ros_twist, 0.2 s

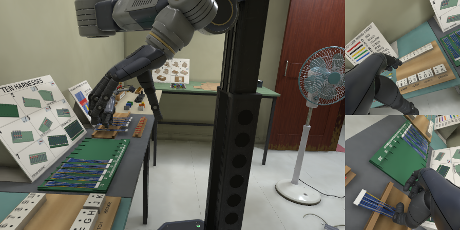R 383 -220 36, 4 -1 -100, 20 98 0, 16, tips 17 25 106, 17 68 108, 7 43 74, -10 40 66, -21 40 59. L 302 380 274, 0 0 -100, -100 0 0, 96, tips 15 12 123, 21 -106 124, 4 -106 125, -13 -107 122, -28 -104 102. Base. Camera 308 833 411, -19 -94 -28, -98 19 4

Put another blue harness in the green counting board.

right_twist: {linear: {x: -0.044, y: -0.235, z: -0.001}, angular: {x: 0.02, y: 0.02, z: 0.04}}
right_gripper: {position: 0.016}
right_thumb: {thumb_x: 0.000, thumb_y: 0.000, thumb_z: 0.000}
right_index: {index_x: 0.000, index_y: 0.000, index_z: 0.000}
right_middle: {middle_x: 0.000, middle_y: 0.000, middle_z: 0.000}
right_ring: {ring_x: 0.000, ring_y: 0.000, ring_z: 0.000}
right_little: {little_x: 0.000, little_y: 0.000, little_z: 0.000}
left_twist: {linear: {x: 0.000, y: -0.002, z: 0.001}, angular: {x: 0.00, y: 0.00, z: 0.00}}
left_gripper: {position: 0.096}
left_thumb: {thumb_x: 0.000, thumb_y: 0.000, thumb_z: 0.000}
left_index: {index_x: 0.000, index_y: 0.000, index_z: 0.000}
left_middle: {middle_x: 0.000, middle_y: 0.000, middle_z: 0.000}
left_ring: {ring_x: 0.000, ring_y: 0.000, ring_z: 0.000}
left_little: {little_x: 0.000, little_y: 0.000, little_z: 0.000}
cmd_vel: {linear: {x: 0.000, y: 0.000}, angular: {z: 0.00}}
